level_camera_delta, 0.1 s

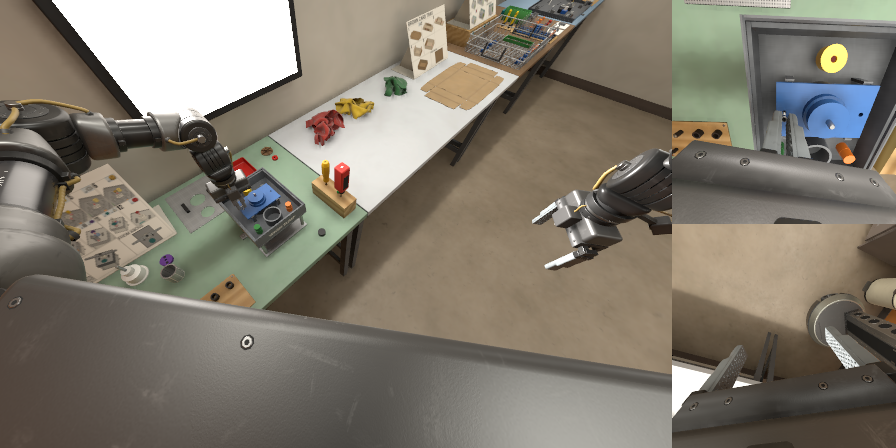R 489 467 234, 0 100 0, -21 0 -98, 110. L -322 613 446, 0 100 0, 83 0 56, 8. Base. Camera 1594, 0 86 52, 100 0 0

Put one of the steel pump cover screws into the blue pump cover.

R500500500 L500507500500500500492 B500500500
